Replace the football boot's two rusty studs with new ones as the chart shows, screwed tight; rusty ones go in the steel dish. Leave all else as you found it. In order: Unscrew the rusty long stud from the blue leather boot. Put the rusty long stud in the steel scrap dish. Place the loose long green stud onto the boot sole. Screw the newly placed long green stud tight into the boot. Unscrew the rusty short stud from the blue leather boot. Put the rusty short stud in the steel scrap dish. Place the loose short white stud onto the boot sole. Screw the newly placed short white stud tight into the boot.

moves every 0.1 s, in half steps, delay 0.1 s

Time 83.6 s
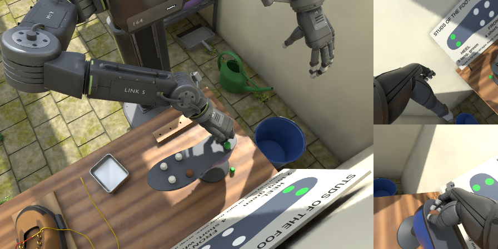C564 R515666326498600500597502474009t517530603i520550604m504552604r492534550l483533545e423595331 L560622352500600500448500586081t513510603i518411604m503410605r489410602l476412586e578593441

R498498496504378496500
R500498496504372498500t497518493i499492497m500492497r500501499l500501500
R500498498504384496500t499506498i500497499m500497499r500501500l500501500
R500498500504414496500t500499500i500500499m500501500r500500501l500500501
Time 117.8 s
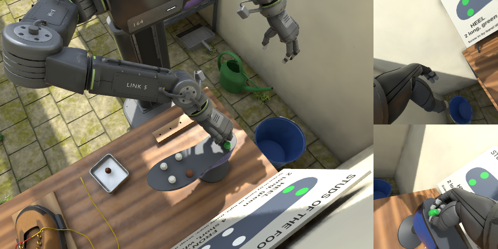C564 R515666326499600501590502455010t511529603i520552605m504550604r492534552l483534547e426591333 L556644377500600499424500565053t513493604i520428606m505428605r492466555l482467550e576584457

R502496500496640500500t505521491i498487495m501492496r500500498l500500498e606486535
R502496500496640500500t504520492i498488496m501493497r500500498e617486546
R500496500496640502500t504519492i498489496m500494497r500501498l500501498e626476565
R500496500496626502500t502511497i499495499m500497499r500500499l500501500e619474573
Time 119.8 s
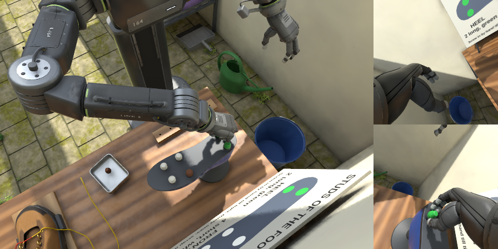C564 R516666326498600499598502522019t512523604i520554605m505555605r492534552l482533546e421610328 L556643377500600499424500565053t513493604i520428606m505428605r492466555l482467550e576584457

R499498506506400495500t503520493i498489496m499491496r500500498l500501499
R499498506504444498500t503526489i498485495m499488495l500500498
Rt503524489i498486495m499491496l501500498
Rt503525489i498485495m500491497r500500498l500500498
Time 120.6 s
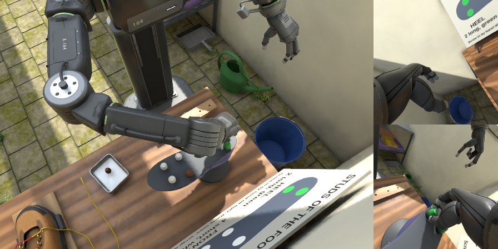C564 R515666325500600500564500577010t512529604i519553605m504550604r492534551l482534546e432620329 L556644376500600499424500565053t513493604i520428606m505428605r492466555l482467550e576584457

R496498504500564500500t504521491i499487495m500493497r500500498l500501498
R496498502500598500500t504519492i499489496m500494498
R496498502500620500500t505517493m501495498r499501499e438436500
R496498504502626498500t505516494i498491497m501496498l500501499
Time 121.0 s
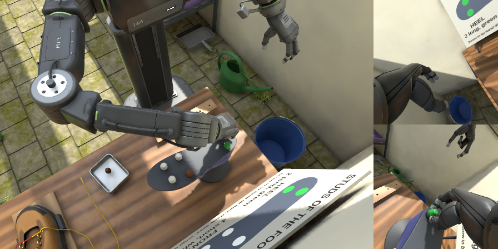C564 R515666325499600499585501553009t510529603i521552605m504550604r492534549l482535543e425617328 L556644377500600499424500565053t513493604i520428606m505428605r492466555l482467550e576584457

R499498506502624496500t505514495r499501499
R499498506502622498500t505514495m500497499r500501499e505436512
R501498506502622496500r500501499
R500498504500628496500t506515494i497490496m500495498r500501499
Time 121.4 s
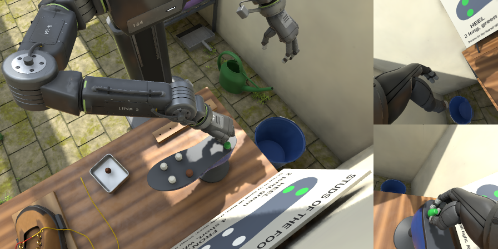C564 R515666325498600500600502490010t510529603i521553605m505550604r491535548l482535543e420603329 L555644377500600499424500565053t513493604i520428606m505428605r492466555l482467550e576584457

R502498504498634496500e572478514
R502498504498640498500t506517494i497489496e599468525
R502498504496642500500t506521491i498487495m500493497e625444547
R502498502496642500500t507525489i498485495m499492497e641424573
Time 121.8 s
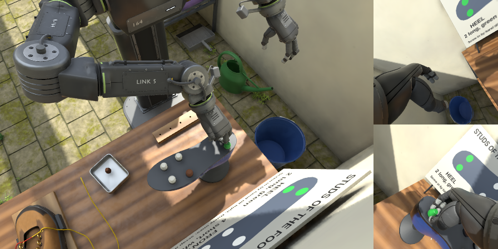C564 R515666326499600502566502425010t511529603i520553605m505550604r491536547l482536542e430599331 L555644377500600499424500565053t513493604i520428606m505428605r492466555l482467550e576584457

R502498500496640502500t506522491i498487496m499493497e645422593
R502496500496624500500t503509497i498495499m500498499e625446589
R502496500496598500500t500499500i499501500m501502500e593476568
R502496498496528500500t501499500i499502500m501502500
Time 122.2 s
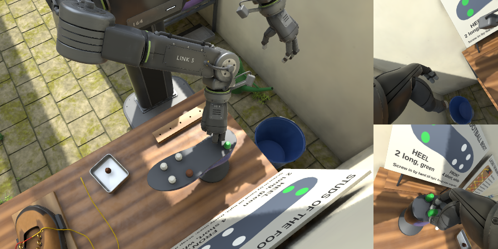C564 R515666326500600502482501402010t510528603i520552605m504549603r491536547l482536542e452587344 L556644377500600499424500565053t513493604i520428606m505428605r492466555l482467550e576584457

R500498498498452500500t501499500i500503500m501502500
R498498498498394500500t502499500i500503500m500502500e422494457
R496498500500368498500i500501500
R496498502500362498500e382522436
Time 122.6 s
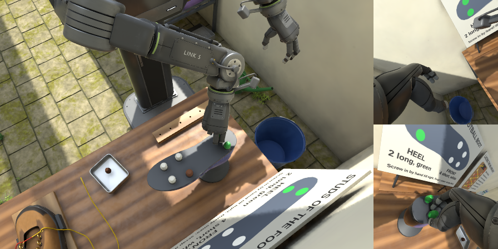C564 R515666326499600500491500400017t510524604i520555605m505552604r491536547l482536542e451584345 L556644377500600499424500565053t513493604i520428606m505428605r492466555l482467550e576584457

R496498502500360498500t501502499e376538439
R496498502500362498500t500502499
R496498500502364498500
R498500500502370498500
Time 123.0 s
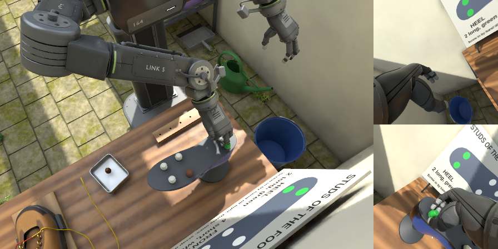C564 R515666326499600500567501425016t512525603i519555605m505552604r491536547l482536542e432588335 L556644377500600499424500565053t513493604i520428606m505428605r492466555l482467550e576584457

R502498500500378496500m501501500e445576467
R504496500500382496500e458622462
R500496498502376496500e481648466
R496498496504366498500t501498501i500496500m500499501r500498509l501497508
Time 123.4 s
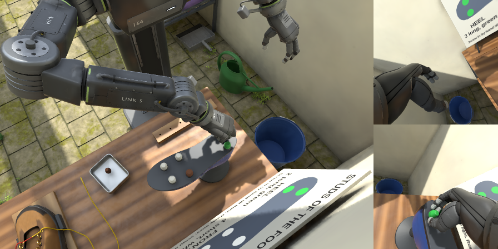C564 R516666326498600499599502490018t512524603i519555605m505553604r491536547l482536542e422600330 L556644377500600499424500565053t513493604i520428606m505428605r492466555l482467550e576584457

R496500498506360497500t501505499i500497499m500499500r500498508l501497507
R498500504506380495500t502516496i499492497m499494498r500499505l500498504
R499498506506442495500t503526490i498486495m499490495r500501498l500501499
R497498506502512498500t503524490i498486495m499490495r500500498l501500498e490496499 Le498500498
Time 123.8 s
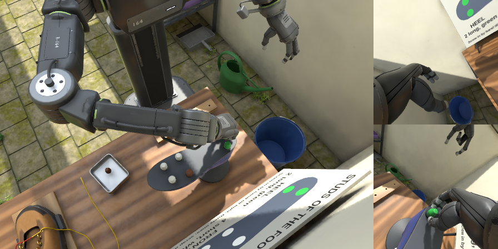C564 R515666325498600499583502556016t513526603i520555605m506553604r492534554l482533549e428618328 L556644376500600499424500565053t513493604i520428606m505428605r492466555l482467550e576584457

R494498505500576500500t503524489i498486495m500491496r500500498l501501498
R496498504500614500500t503524489i498486495r500500498l501500498e440442497
R496498504502626498500m500491497 Le499504494
R497498506502626496500t506523489r500500498l500500498
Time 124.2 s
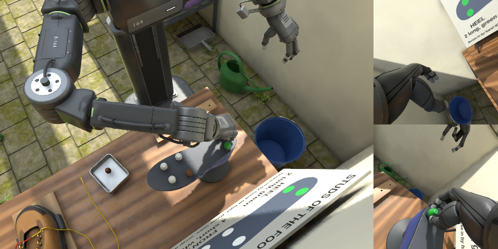C564 R515666325499600499588501548010t511529603i519553605m505550603r492534552l483533547e423615327 L556644376500600499424500565053t513493604i520428606m505428605r492466555l482467550e576584457

R497498506502622498500e499430512
R501498506502622498500t507523490i498485495r500501498l500500498
R500498504500626498500
R502496504498634496500
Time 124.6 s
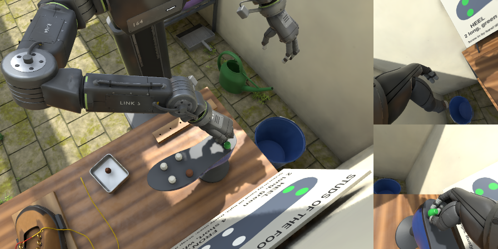C564 R515666326498600500597502477009t510530603i520553605m505549604r492534549l482533544e420603329 L556644377500600499424500565053t513493604i520428606m505428605r492466555l482467550e576584457

R502498504498640496500e592472522
R502498504498642498500t506521491i498487495m500493497r500501499l500501500e618446543
R502498502496642500500t507520492m500494497e639422570
R502498502496642500500t506518493i498489496m500495498e647420591
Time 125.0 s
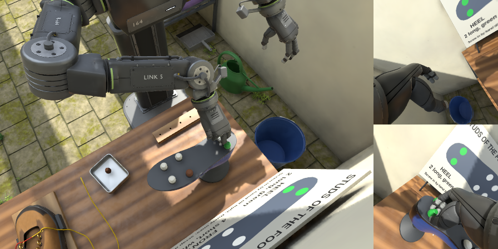C564 R515666326500600502543502410009t510529603i520552605m505549604r492535548l482534543e434597332 L555644377500600499424500565053t513493604i520428606m505428605r492466555l482467550e576584457

R502496500496628500500t503509497i498495499m500498499e631438592
R502496500496604500500t500501500i500501500m499500500r500499500l500499500e599470573
R502496498496542500500t500499500i500501500m500501500
R500498498498466498500t501499500i500502500m500501500
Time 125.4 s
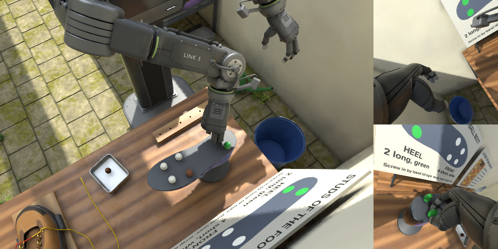C564 R515666326500600501477501403011t510528603i520552605m505549604r492536548l482534543e455586346 L556644377500600499424500565053t513493604i520428606m505428605r492466555l482467550e576584457

R498498498498404498500t502499500i500503500m500502500e430490464
R496498500500372498500t502499500i500502500e399502445
R496498502500362500500t502501499
R496498502500360498500e380536439
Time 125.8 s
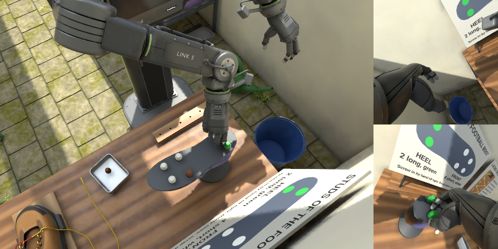C564 R516666326500600500507500400017t510524604i520555605m504552604r492535548l482533543e448584343 L556644377500600499424500565053t513493604i520428606m505428605r492466555l482467550e576584457

R496498502500362498500
R494500501502364498500
R496500500502368498500m501501500
R502498500502378496500m501502500e443566469
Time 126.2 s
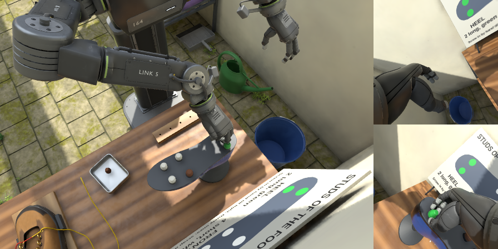C564 R515666326498600500578502437016t511525603i520555605m504551604r492535548l482533543e429589334 L555644377500600499424500565053t513493604i520428606m505428605r492466555l482467550e576584457

R504496500501386494500e454612462
R502496500502382496500e473642464
R496498498502372496500t502497501i499499500m501501501r500499508l501499506
R494500499504364498500i499496500m500498501l501499507
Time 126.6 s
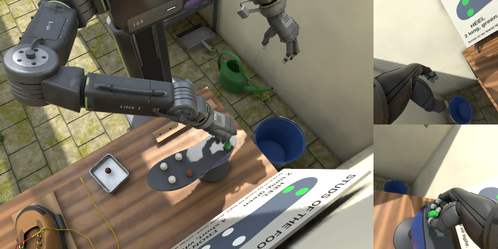C564 R516666326498600499600502503018t511524603i520555605m505553604r492535548l482533543e421604329 L556644377500600499424500565053t513493604i520428606m505428605r492466555l482467550e576584457

R498498502506366497500t501497501m500498501l500500506
R499498506506400497500t501505499i500497499m500499499r500500502l500501502
R499498506504444498500t501516496i499493497m500495497r500500498l500501499
Rt503525491i498489496m500491495l501500498
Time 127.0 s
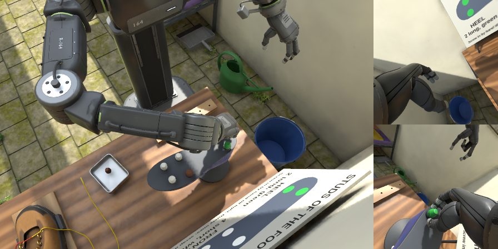C564 R515666326499600500571501570018t513522604i520554605m505552605r492534555l482533550e430619328 L556644376500600499424500565053t513493604i520428606m505428605r492466555l482467550e576584457

Rt503524490i498488496m499490496l501500498
Rt503524490i498487495m499489495r500500498l501500498
Rr500500498l500500498
R496498504500512500500i498485495m500488495r500500498l500500498
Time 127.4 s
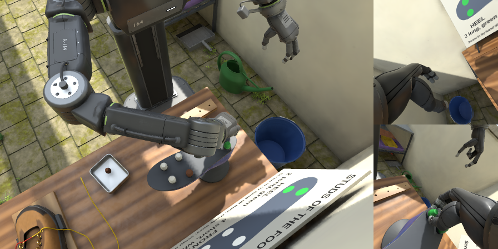C564 R515666326500600501564500576011t512528603i519553605m504551604r492534553l483533548e432620329 L556644376500600499424500565053t513493604i520428606m505428605r492466555l482467550e576584457

R498498502500532500500t504524490r500500498l500500498e476490496
R498498502500562500500
R496500502498596500500t505525489i499487495r500500498l500500498e433458494
R496500502498620500500
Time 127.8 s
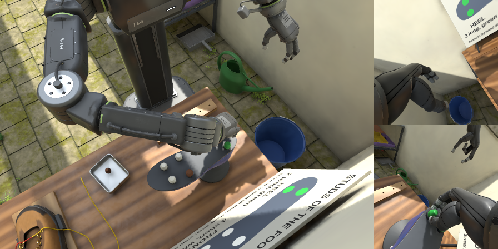C564 R515666326499600500576500565011t511528603i519552605m505550604r492534551l483533545e428619328 L556644377500600499424500565053t513493604i520428606m505428605r492466555l482467550e576584457

R496498502500628498500t505523490m500491495r500501498l500501498
R498498504502626496500t505521491i497488495m500491496
R496500504502622496500t505520492i497489496m500492496e501436512
R498498504500622496500t504519493m500493497r499501499l500501499
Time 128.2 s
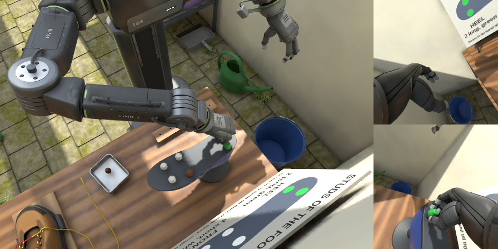C564 R515666325498600500600502499010t511528603i521552605m505549604r492534548l482534543e420607328 L556644377500600499424500565053t513493604i520428606m505428605r492466555l482467550e576584457

R500498504500628496500t505519492
R500498504498634498500i498488496m500492496e574478513
R500498502498638498500r500501499e599468525
R502500502496640500500t505521492m499491496e623442547
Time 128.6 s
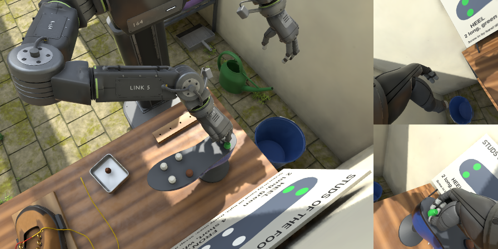C564 R515666326499600502573502432010t512528603i520552605m505550604r491535548l482535543e426600330 L555644376500600499424500565053t513493604i520428606m505428605r492466555l482467550e576584457

R502498502496642500500t505521491i497487495e641424573
R500498502496640500500t504519493i498489496m499493497e645424593
R500498500494624501500t502508498i499496499m500497499e625446589
R500496500496596500500t501500500i501500500m501501500e593476568
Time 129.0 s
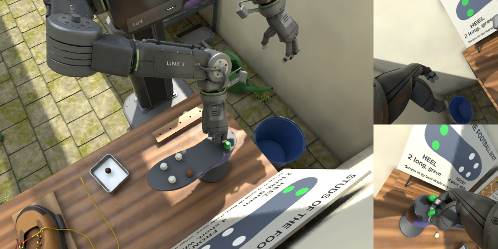C564 R515666326500600502510502400010t512528603i520552605m504549604r492536547l482535542e447589340 L555644377500600499424500565053t513493604i520428606m505428605r492466555l482467550e576584457

R500498498496526500500t501499500i500502500m501502500
R500498498498450500500t501499500i500502500m501502500
R498498498500394500500t501499500i500503500m501502500e422494457
R496498500500370500500i500501500
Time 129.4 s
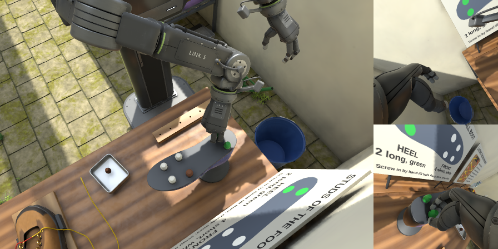C564 R515666326500600500474500403015t511525604i520553605m505552604r492536547l482535542e455585347 L556644377500600499424500565053t513493604i520428606m505428605r492466555l482467550e576584457

R496498502500362498500t501500499e382522436
R496498502500360498500e378538439
R496498502500360498500t500501499
R496498500500362498500
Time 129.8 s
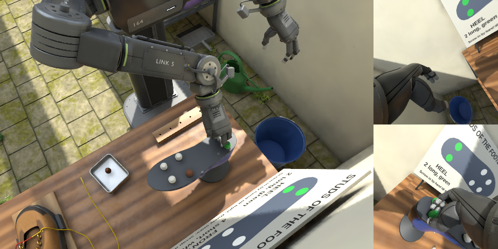C564 R516666326499600501550501413017t513524603i520555605m506553604r492536547l482535542e437587337 L556644377500600499424500565053t513493604i520428606m505428605r492466555l482467550e576584457

R498500500502370498500m500501500
R502498500502380496500e447572469
R504496500500386496500e454620462
R500496498502380496500e479646466
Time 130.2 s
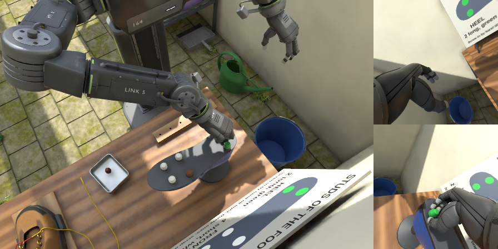C564 R515666326498600500596502473017t513525603i521555605m505554604r492536547l482535542e424594332 L556644376500600499424500565053t513493604i520428606m505428605r492466555l482467550e576584457

R494498497502370498500t500497501i499498500m500499501r500498509l500498508
R494500499504362498500t500503500m500499500r500498508
R498500504506374495500t501514497i499493498m500494498r500499505l500499505
R499500506506434495500t503525491i498486495m499489495r500501498l500501498
